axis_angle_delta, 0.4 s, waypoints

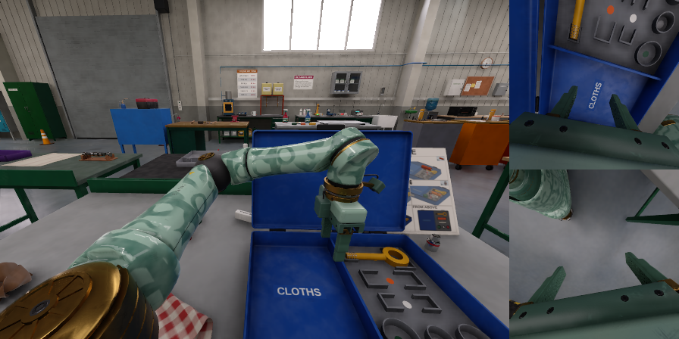R 390 -328 148, 1 0 -100, 98 18 1, 110. L 520 250 134, 1 0 -100, -54 -84 -1, 60. Base. Head 56 20. Camera 194 77 429, 52 78 -35, 83 -56 0

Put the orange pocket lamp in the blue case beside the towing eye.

right position: 0.0 0.0 0.0
left position: 0.0 0.0 0.0
base: -0.7 -0.1 2.6
